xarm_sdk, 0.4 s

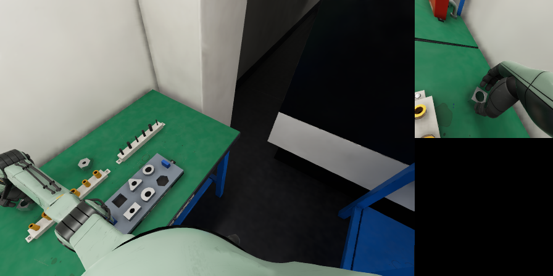R 649 509 46, 0 0 -100, 36 93 0, 46, tips 20 24 148, 30 90 150, 8 90 150, -13 48 79. Base. Camera 100 -31 772, 58 -26 -77, -41 -91 0
arm.set_servo_cartesian([649.2, 508.6, 45.8, -179.8, 0.0, 159.2])
arm.set_gripper_position(342)
arm.move_thumb(19.7, 24.2, 148.5)
arm.move_index(30.4, 89.7, 150.0)
arm.move_middle(7.9, 89.7, 149.7)
arm.move_ring(-13.5, 48.2, 79.3)
base.move(0.0, 0.0, 0.0)

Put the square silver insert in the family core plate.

arm.set_servo_cartesian([649.4, 508.8, 32.5, -179.9, 0.1, 159.1])
arm.set_gripper_position(358)
arm.move_thumb(19.7, 22.0, 148.4)
arm.move_index(30.4, 90.3, 149.8)
arm.move_middle(7.9, 90.6, 149.6)
arm.move_ring(-13.5, 48.3, 79.7)
base.move(0.3, 0.0, 0.0)
